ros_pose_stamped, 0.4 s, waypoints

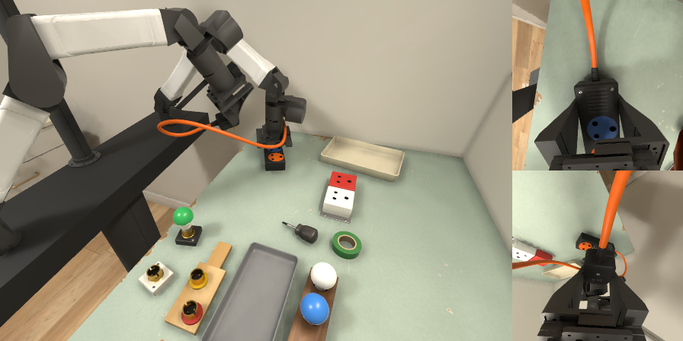R 402 129 206, 26 51 -82, -72 67 19, 43. L 474 325 27, -5 14 -99, 95 32 0, 66. Camera 659 -426 466, -26 77 -59, 95 29 -3
right_pose: {position: {x: 0.4016, y: 0.1289, z: 0.2056}, orientation: {x: -0.357, y: 0.885, z: 0.196, w: 0.225}}
right_gripper: {position: 0.0428}
left_pose: {position: {x: 0.4744, y: 0.3247, z: 0.0265}, orientation: {x: -0.581, y: -0.810, z: -0.042, w: 0.060}}
left_gripper: {position: 0.0658}

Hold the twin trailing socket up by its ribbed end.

right_pose: {position: {x: 0.4020, y: 0.1293, z: 0.2054}, orientation: {x: -0.357, y: 0.885, z: 0.196, w: 0.225}}
right_gripper: {position: 0.0335}
left_pose: {position: {x: 0.4740, y: 0.3242, z: 0.0240}, orientation: {x: -0.545, y: -0.835, z: -0.053, w: 0.051}}
left_gripper: {position: 0.0748}
